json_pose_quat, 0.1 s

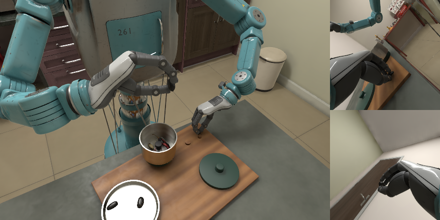R 529 -97 379, 31 87 -39, 7 39 92, 13, tips 15 34 124, 23 61 125, 6 61 125. L 429 94 34, 13 -36 -92, 4 93 -36, 6, tips 15 -36 125, 24 -57 125, 6 -58 127. Base. Camera 818 -258 633, -62 34 -70, 47 88 0
{"right": {"position": [0.529, -0.097, 0.379], "rotation": [0.113, 0.113, 0.827, 0.540], "gripper": 0.013, "thumb": [0.015, 0.034, 0.124], "index": [0.023, 0.061, 0.125], "middle": [0.006, 0.061, 0.125]}, "left": {"position": [0.429, 0.094, 0.034], "rotation": [0.066, 0.008, 0.980, -0.185], "gripper": 0.006, "thumb": [0.015, -0.036, 0.125], "index": [0.024, -0.057, 0.125], "middle": [0.006, -0.058, 0.127]}, "base": [0.000, 0.000, 0.000]}

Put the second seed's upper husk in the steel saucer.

{"right": {"position": [0.529, -0.097, 0.378], "gripper": 0.000, "thumb": [0.015, 0.038, 0.124], "index": [0.023, 0.060, 0.125], "middle": [0.006, 0.059, 0.124]}, "left": {"position": [0.430, 0.094, 0.031], "rotation": [0.065, 0.008, 0.981, -0.185], "gripper": 0.000, "thumb": [0.016, -0.042, 0.123], "index": [0.023, -0.055, 0.124], "middle": [0.006, -0.054, 0.125]}}
